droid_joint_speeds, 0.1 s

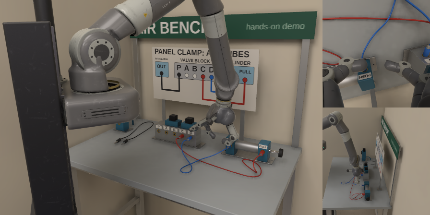R joints -9 53 5 107 29 20 -142, 567 183 87, 5 25 -97, -45 87 20, 33, tips 0 -30 158, 30 123 159, 0 27 160, -30 119 162. Torso joints 968. Base. Camera -45 -841 577, 32 91 -28, 94 -34 -3

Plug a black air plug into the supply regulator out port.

[0.22, -0.30, 0.58, 0.67, 0.91, -0.97, 0.64, 0.79, 0.000, 0.000, 0.000, 0.000, 0.002, -0.011, 0.000, 0.000, 0.000, 0.000, 0.000, 0.000, 0.000, 0.000, 0.000, 0.00]
